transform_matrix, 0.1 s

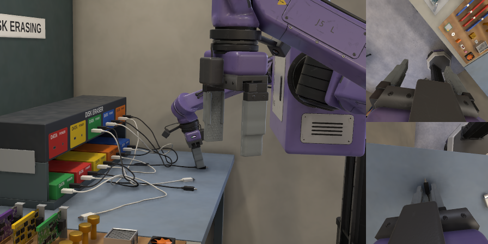R 329 -473 881, -27 -5 -96, -17 99 0, 23. L 257 523 1162, 0 0 -100, 48 -88 0, 94. Base. Camera 281 1201 1292, 7 -99 -16, -100 -7 2
right matrix: -0.947 -0.170 -0.274 0.329 -0.164 0.985 -0.045 -0.473 0.278 0.002 -0.961 0.881; gripper: 0.023
left matrix: 0.876 0.483 0.000 0.257 0.483 -0.876 -0.001 0.523 -0.001 0.001 -1.000 1.162; gripper: 0.094
base: 0.000 0.000 0.000

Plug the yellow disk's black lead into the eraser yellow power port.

right matrix: -0.948 -0.170 -0.270 0.329 -0.164 0.985 -0.045 -0.473 0.273 0.002 -0.962 0.877
left matrix: 0.876 0.483 0.000 0.257 0.483 -0.876 -0.001 0.523 -0.001 0.001 -1.000 1.161
